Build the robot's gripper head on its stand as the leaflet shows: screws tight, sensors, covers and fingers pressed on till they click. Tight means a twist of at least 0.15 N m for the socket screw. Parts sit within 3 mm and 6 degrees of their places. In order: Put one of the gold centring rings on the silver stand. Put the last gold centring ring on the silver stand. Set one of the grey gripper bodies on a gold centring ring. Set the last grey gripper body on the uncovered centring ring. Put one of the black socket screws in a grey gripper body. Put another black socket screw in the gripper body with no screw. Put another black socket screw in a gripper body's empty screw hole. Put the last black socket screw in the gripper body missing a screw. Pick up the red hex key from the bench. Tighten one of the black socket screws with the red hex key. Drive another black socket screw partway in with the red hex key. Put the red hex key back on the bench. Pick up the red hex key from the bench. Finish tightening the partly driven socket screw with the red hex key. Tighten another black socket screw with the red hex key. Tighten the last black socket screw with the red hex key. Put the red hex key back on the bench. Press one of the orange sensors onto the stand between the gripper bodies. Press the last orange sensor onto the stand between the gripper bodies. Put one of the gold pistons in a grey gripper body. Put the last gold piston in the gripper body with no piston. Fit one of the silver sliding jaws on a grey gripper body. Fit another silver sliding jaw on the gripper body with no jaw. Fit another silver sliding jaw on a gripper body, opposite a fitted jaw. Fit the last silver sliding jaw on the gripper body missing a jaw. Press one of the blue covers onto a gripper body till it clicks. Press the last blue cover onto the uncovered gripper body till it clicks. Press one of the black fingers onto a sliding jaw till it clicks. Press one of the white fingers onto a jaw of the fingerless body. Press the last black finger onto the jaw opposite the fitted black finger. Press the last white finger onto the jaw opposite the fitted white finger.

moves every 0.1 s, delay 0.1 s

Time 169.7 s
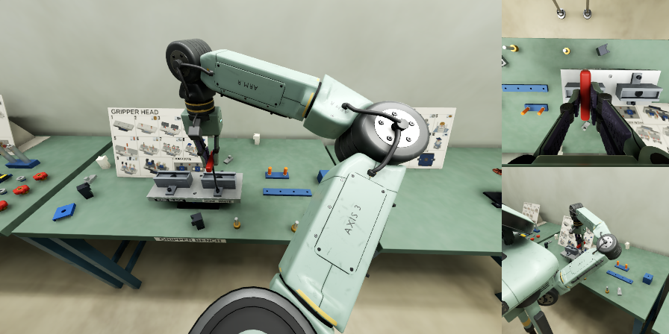C541 R469573341500600500400500502015e548534303 E501541

R501504501
R500508501
R500506500
hold
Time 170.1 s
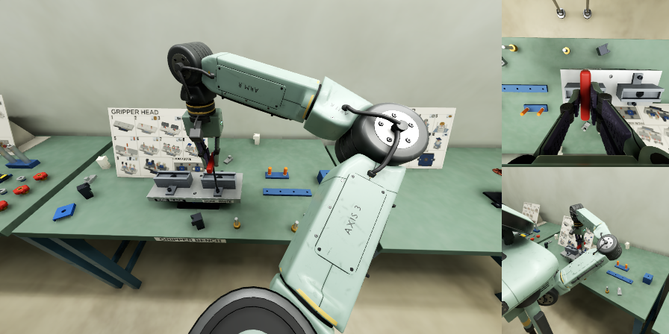C541 R469575342500600500400500502015e549535303 E501541

hold
R500501500500521500500e500502502
R500501500500543500500e500503503
R500501500499553500500e499499500
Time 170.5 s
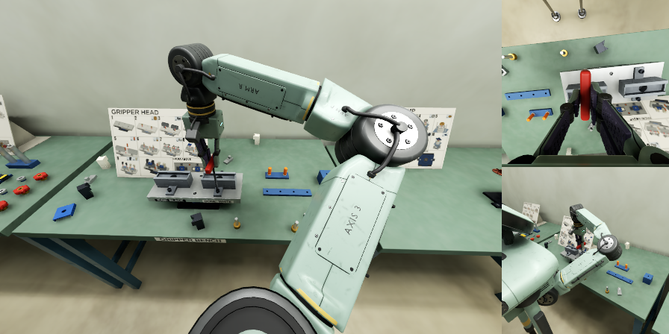C541 R469575342500600501403499524015e549536303 E501541

R501501501499552500500e500501501
R501501500500552500500e500505503
R500501500500552500500e500501501
R500501500500552500500e500501501
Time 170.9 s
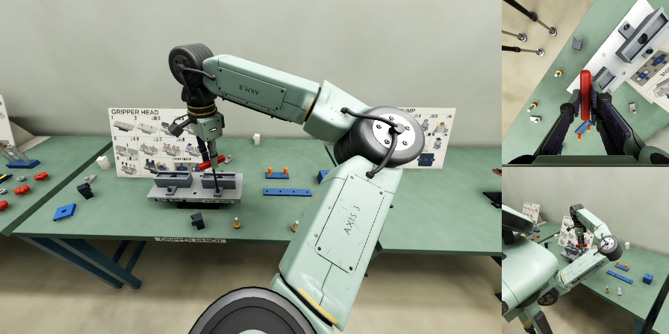C541 R470575342500600500447499585015e549537304 E501541

R500500500500553500500e500500500
R500500500500552500500e500500500
R500500500500553500500e500501500
R500500500500553500500e500498499
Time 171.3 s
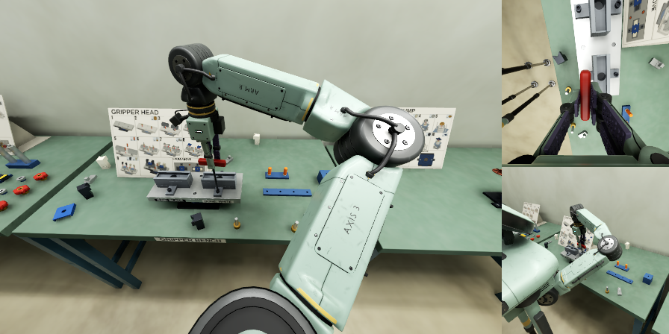C541 R470575342500600500523500597015e549536304 E501541

R500500500500552500500e501501500
R500500500500552500500e501499499
R500500500500552500500e501499499
R500500500501553500500e501501500
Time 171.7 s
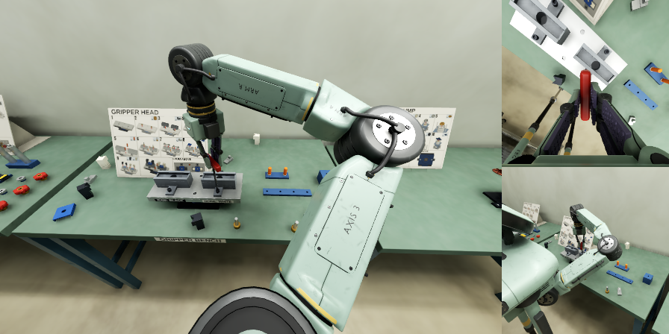C541 R470575342500600500585500553015e549536304 E501541

R500500500501552500500e500499499
R500500500500553500500e500501500
R500500500500553500500e500499499
R500500500501552500500e500499499
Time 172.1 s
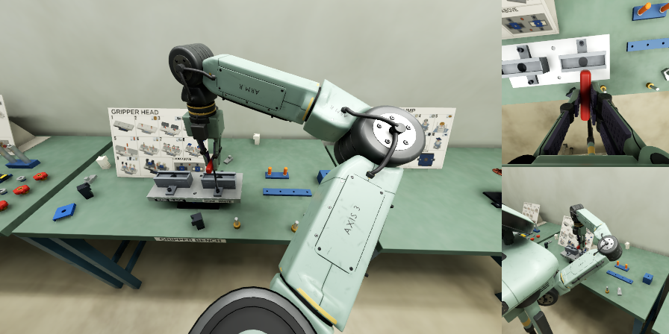C541 R470575341500600500597500477015e549536304 E501541

R500500500501553500500e500500500
R500500501500553500500e500497499
R500500501500552500500e499499501
R500500500501552500500e499495497
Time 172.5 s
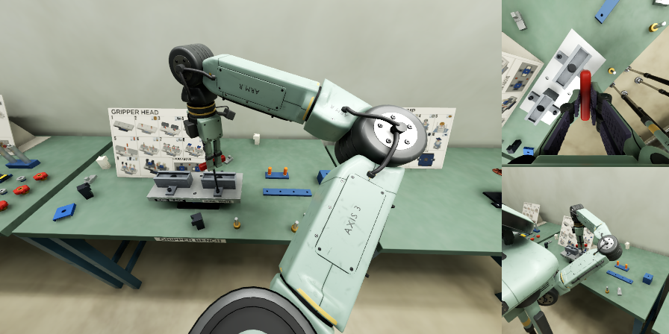C541 R470576341499600499553500415015e549536303 E501541

R500500500501550499500
R500500500500539500500
R500499500500525500500
R500496500500512499500
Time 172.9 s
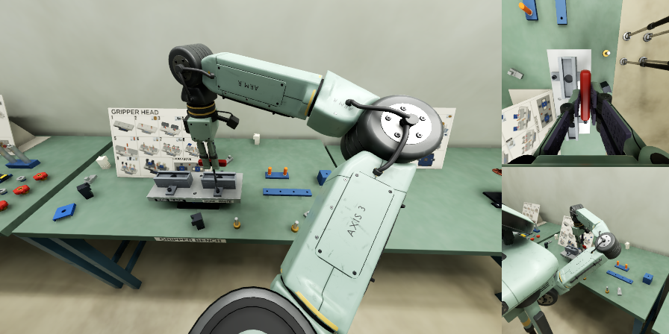C541 R470575341499600500488500401015e549530300 E501541

R500493500501500499500
R500494500501478499500
R500498500500456500500e502522516
R500501501499447500500
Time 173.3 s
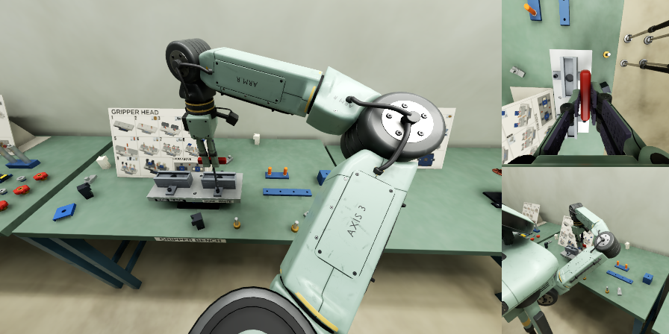C541 R470573341500600501507501400015e548530300 E501541

R501501501500445500500
R500499500500445499500e499518511
R500499499500445499500
R500500500500444500500e499511507
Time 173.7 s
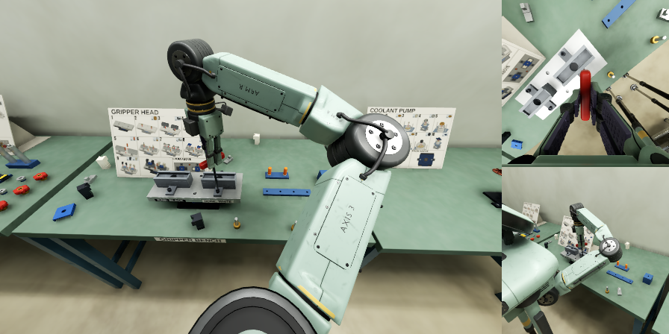C541 R470573342500600500578500438015e548540307 E501541

R501501501500446500500e500507504
R500500500500445500500e500500500
R499500500500444500500e500500500
R500499500500445500500e500499500
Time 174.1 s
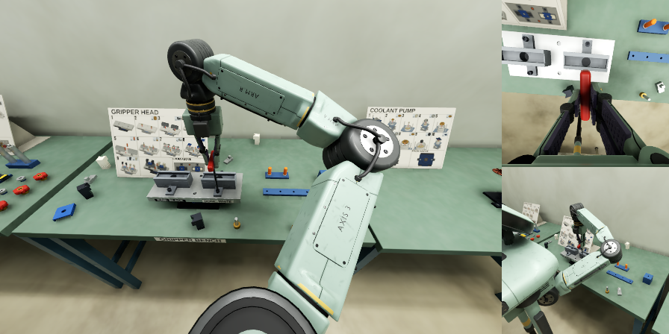C541 R470574342500600500599500514015e548544309 E501541

R500499500500445500500e500498499
R500500500500446500500e500501501
R500500500500445500500e500499499
R500500501500444500500e500500500
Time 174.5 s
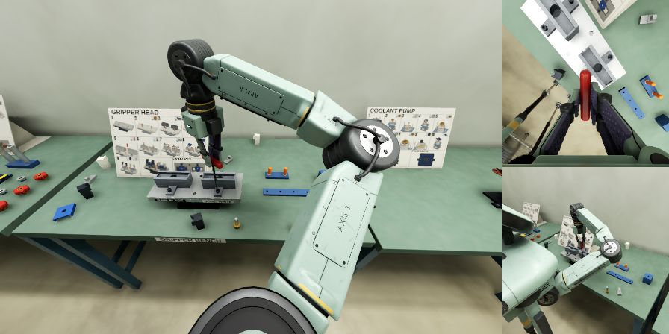C541 R470574342500600500557500582015e548544309 E501541

R500499501500445500500e500500500
R500499500500445500500e500499500
R500500500500444500500e499501501
R499500500500445500500e500498499
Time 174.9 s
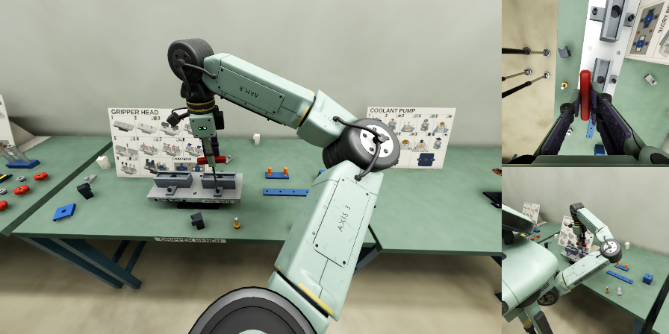C541 R470573342500600500479500598015e548544309 E501541

R499500500500444500500e500500500
R500499499501445500500e500500500
R500500499500445500500e500499499
R500500500500445499500e499500501
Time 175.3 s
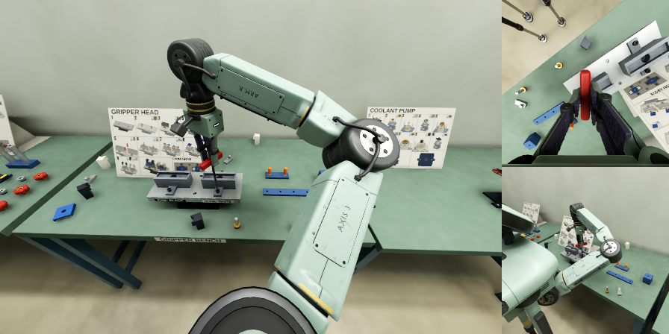C541 R470573342500600500414499551015e548544309 E501541

R500500500500445500500e500498500
R499500500500444500500e500500500
R500500499500448500500e500498499
R500501500500469500500
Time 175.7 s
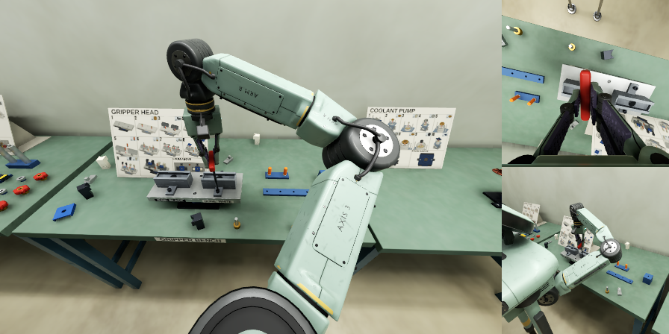C541 R469573342500600500407500464015e548543309 E501541

R500502500500488500500
R500504500
R500505500
R500503500500500500500
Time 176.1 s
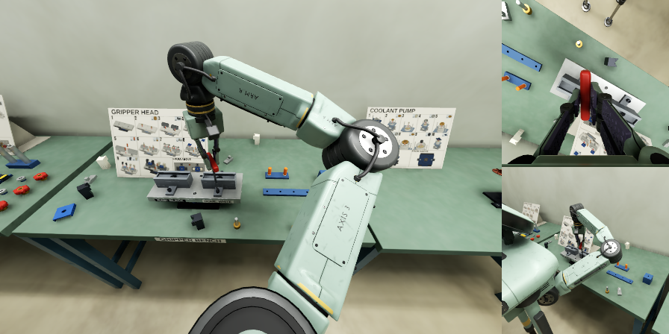C541 R469575342500600500411500454015e548545309 E501541

R500501500
hold
hold
R500500500500522500500e501488493
R500500500500543500500
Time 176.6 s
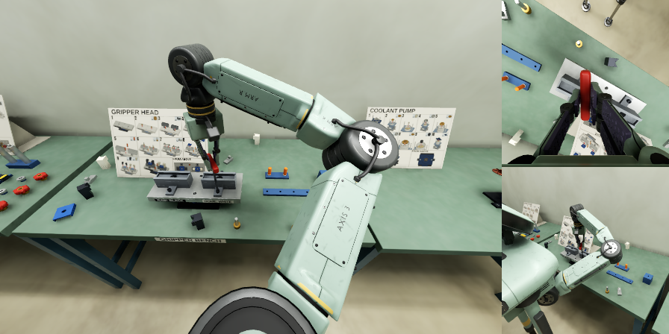C541 R469575342500600500406500465015e548543308 E501541

R500500500500552500500
R500500500500552500500e500485490
R500500500500552500500e500491494
R500500500500553500500e500499499
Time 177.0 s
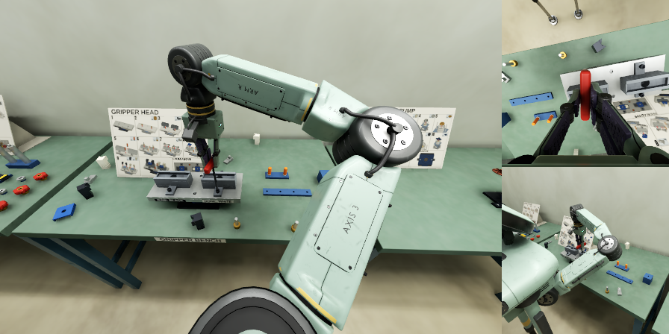C541 R469575342500600500409500541015e549536304 E501541

R500500500500553500500e500499500
R501500501500554500500e501500500
R501500500500553501500e501501500
R500500500500552500500e501499498
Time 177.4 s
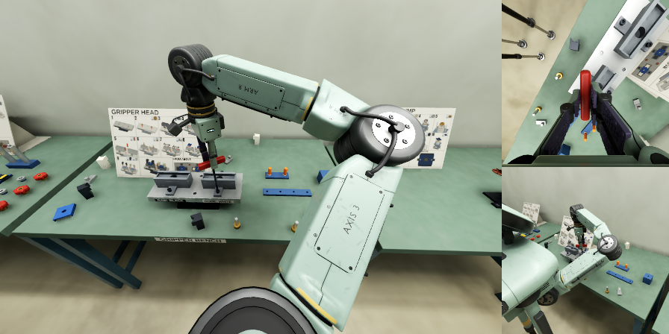C541 R470576342500600500457500590015e549536304 E501541

R500500500500552500500e500500500
R500500500500553500500e500499499
R500500500500553500500e501500499
R500500500501552500500e501501500
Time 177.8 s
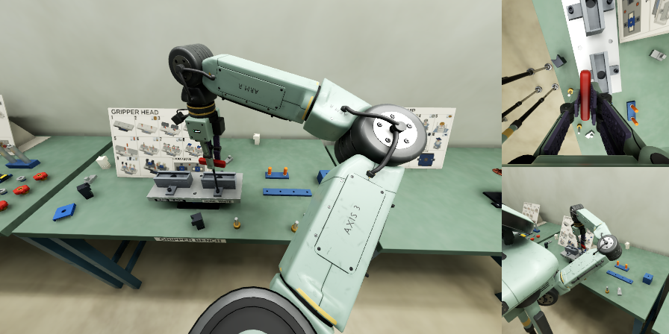C541 R470575342500600500542500591015e549535303 E501541

R500500500501553500500e501502501
R500500500500554500500e501502501
R500500500500554500500e501502501
R500500500501553500500e501499499
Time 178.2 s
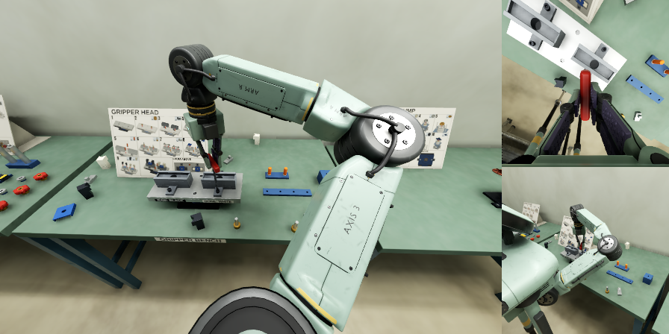C541 R470576342500600500590500543015e549536304 E501541

R500500500501552500500e500501500
R500500500501554500500e500499499
R500500500500553500500e500498499
R500500500500553500500e500499500
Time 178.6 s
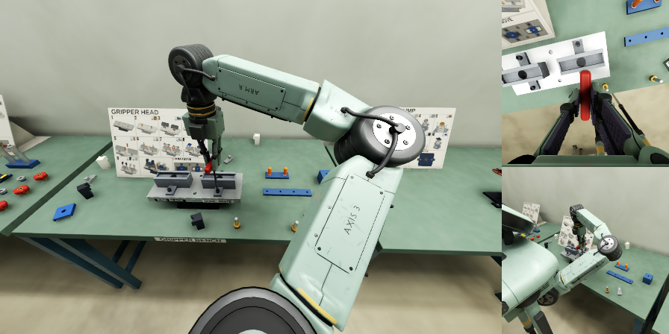C541 R470576341500600500594500466015e549536304 E501541

R500500500501553500500e500498498
R500500500501553500500e500500500
R500500501500554500500e499494497
R500500501500552500500e498486492
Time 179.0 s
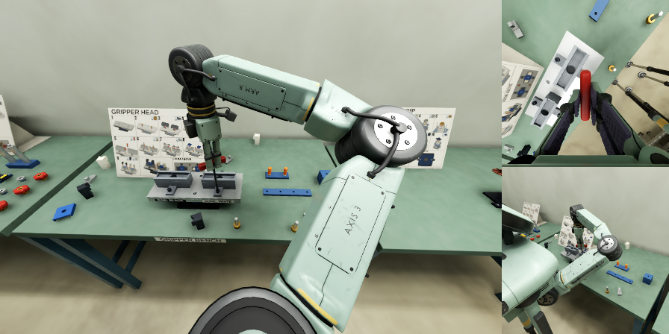C541 R470576341500600500543500409015e549536304 E501541

R500500500501539500500e499491494
R500499500501525499500e499501501
R500496501500512500500
R500494500500500500500
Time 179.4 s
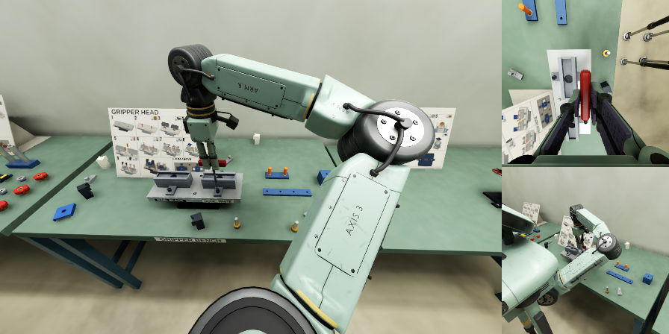C541 R470576341500600500493500400015e549533302 E501541

R500494500501477500500
R500497500501456499500e500519513
R500500500500448499500e500519513
R500501500500446500500
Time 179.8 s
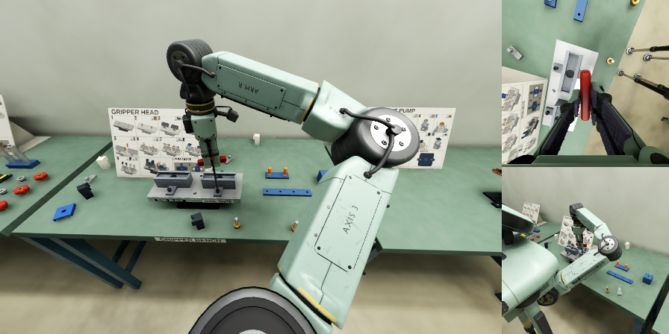C541 R470574341500600500543500410015e549539306 E501541

R500500500500444500500e499517510
R500500500500444499500e499508505
R500500500500445499500e500499500
R501499500500446500500e500501500
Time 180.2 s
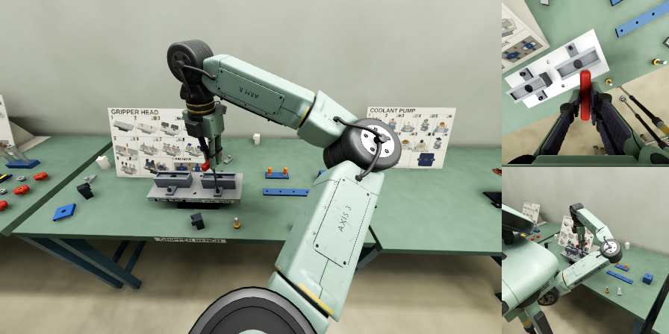C541 R470574341500600500592500461015e548544309 E501541

R501499500500445500500e501499499
R500500501500446500500e500500500
R500500500500445500500e500500500
R500500500500445500500e500499500
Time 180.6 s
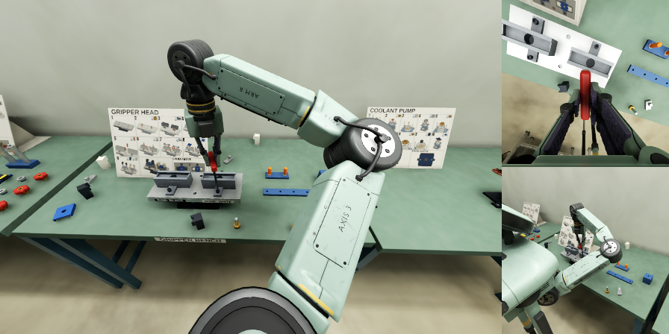C541 R470574342500600500587500550015e548543309 E501541

R500500500500445500500e499501501
R500500500500444499500e499498500
R500500501500444500500e499503503
R500500501500445500500e500501501
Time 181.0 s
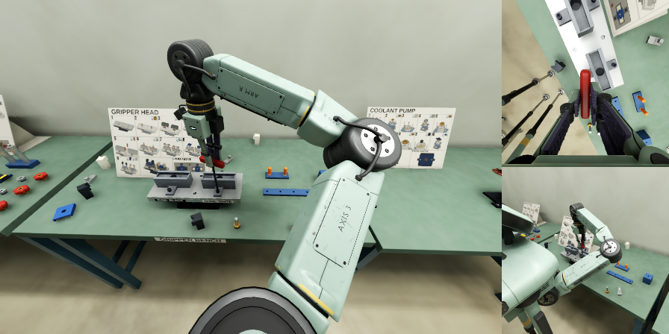C541 R470574342500600500523500597015e548544309 E501541

R499500500500444500500e499502501
R499500500501445499500e499499500
R500500500501445500500e500498499
R500500500500445500500e500501501
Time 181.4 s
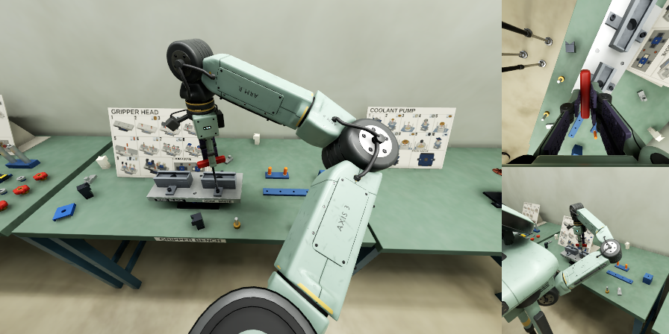C541 R470574342500600500444500583015e548544309 E501541

R500500500500444500500e500498499
R499500500500444499500e500500500
R500499500501445500500e500500500
R500500500500445500500e501499499
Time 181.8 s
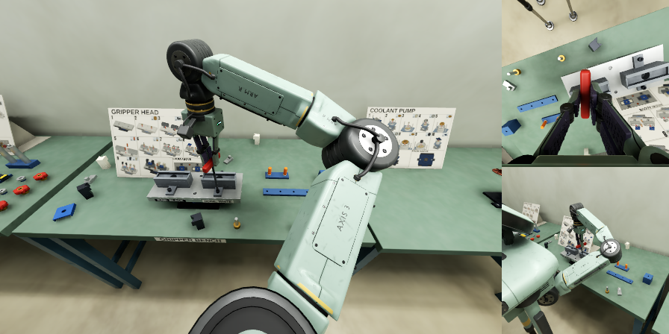C541 R469574342500600500401500515015e548544309 E501541

R500500500500445500500e500500500
R500500500500448499500e500497498
R500501500501467500500e501495497
R500503500501489500500
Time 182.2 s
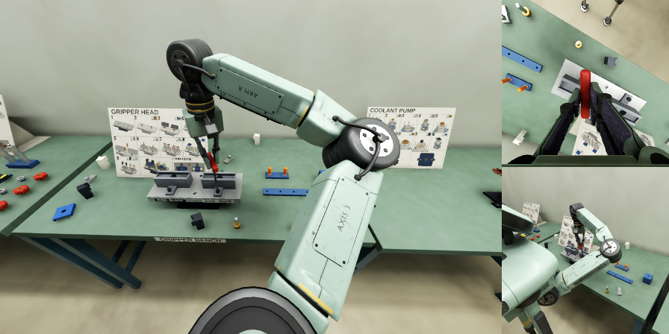C541 R469573342500600500413500451015e548543309 E501541

R500505500
R500506501
R500504501
hold
hold
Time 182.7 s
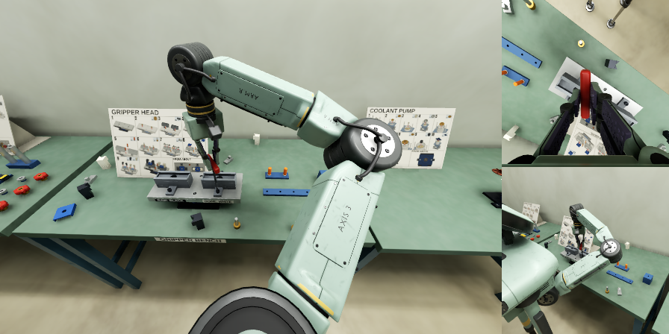C541 R469575342500600500415500448015e548543309 E501541

R500499501500500500500
R500496501
hold
hold
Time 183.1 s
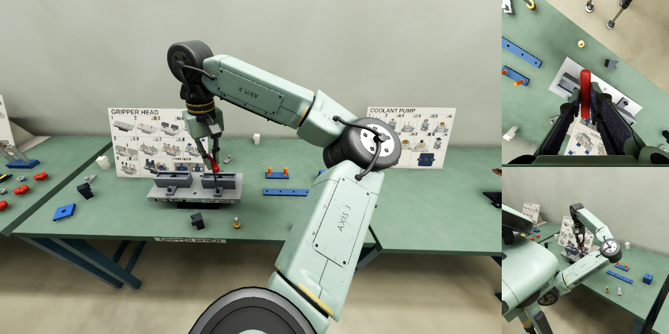C541 R469574342500600500415500448015e548543309 E501541

R500504500
R500508500
R500507501
hold
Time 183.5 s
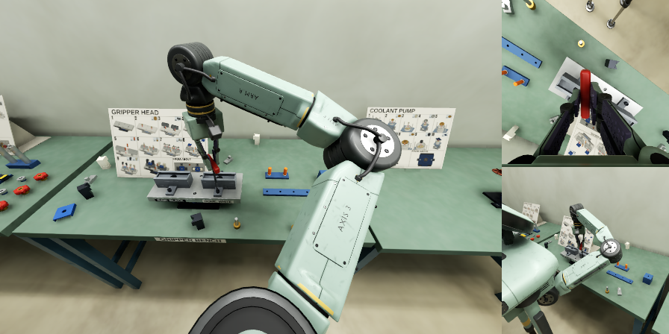C541 R469575342500600500415500448015e548544309 E501541

hold
R500500501
R500496500
hold
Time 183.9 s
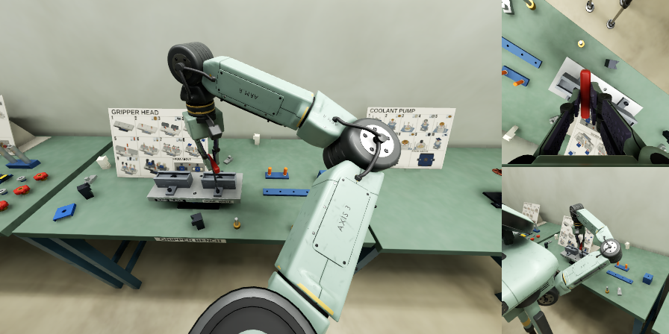C541 R469575342500600500415500448015e548544309 E501541

R500498500
R500504500
R500508500
R500507501
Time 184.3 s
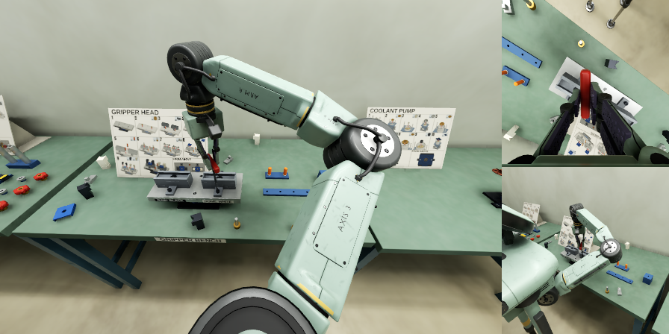C541 R469575341500600500415500448015e548543309 E501541

hold
hold
R500500500
R500496500
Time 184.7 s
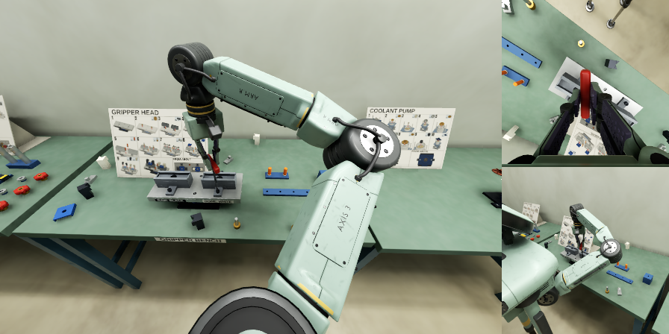C541 R469575342500600500415500448015e548544309 E501541

R500496501
R499499501
R499504501
R500508501
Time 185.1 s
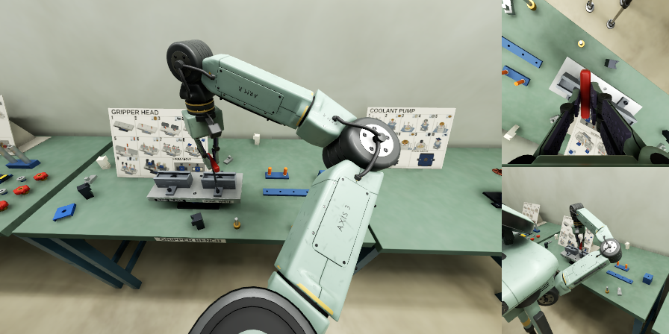C541 R469574342500600500415500448015e548543309 E501541

R500507501
hold
hold
R500504501
R500502501501502500500
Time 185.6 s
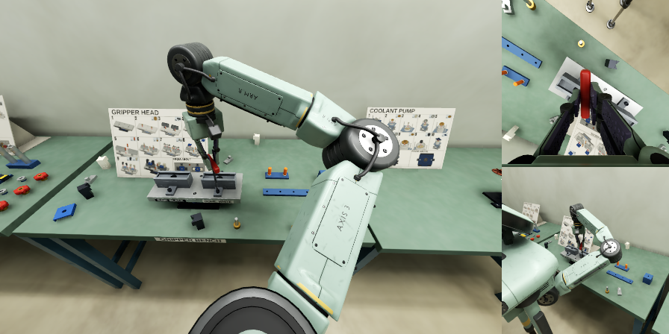C541 R469575342500600500415500448015e548544309 E501541

R500502501501515500500e502491494
R500502501501530500500
R500502501501537500500
R500502501501537500500
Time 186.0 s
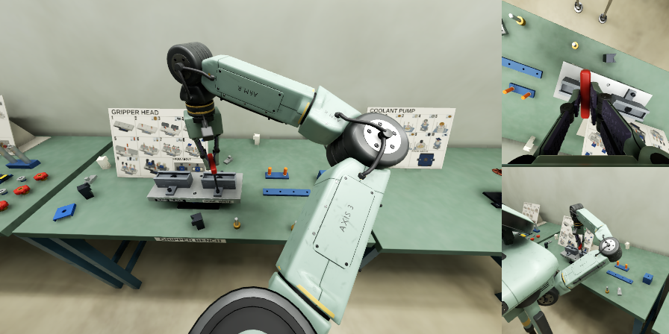C541 R469575342500600500402500480015e548539306 E501541

R500502501501538500500e501491493
R500502501501538500500e501497497
R500502501501539501500
R500502501501536501500e502502500
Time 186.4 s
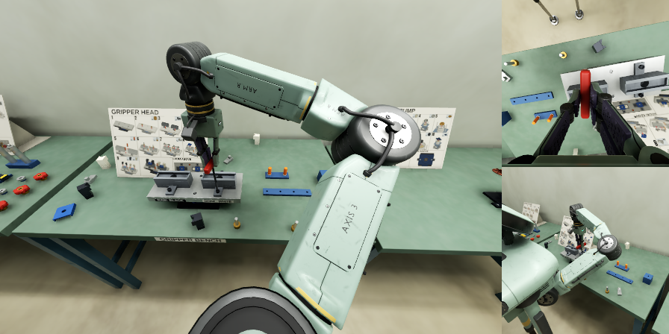C541 R469575342500600500404500528015e548536305 E501541

R500503501501523500500
R500505501
hold
hold
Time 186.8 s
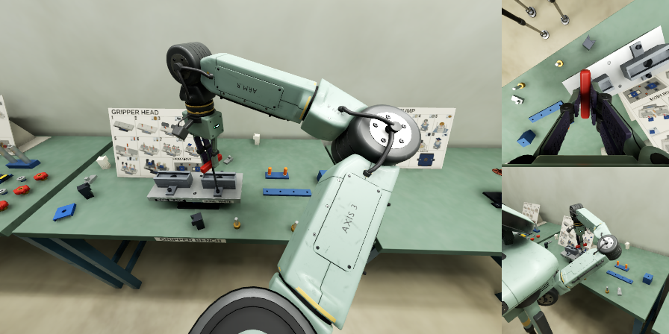C541 R469575342500600500415500553015e548536305 E501541

hold
R500499501
R500494501
R500493500501498501500
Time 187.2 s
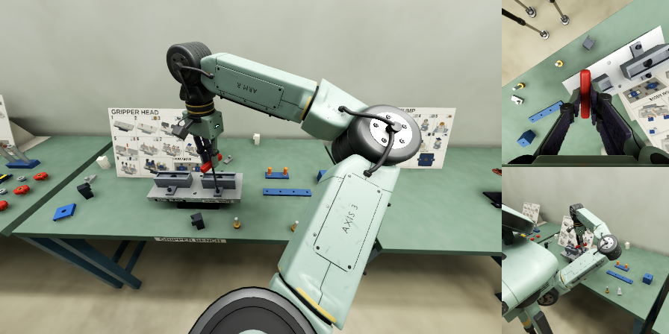C541 R469574342500600500415501553015e548536304 E501541

R500496499501495501500
R501500499500495500500
hold
R500505499
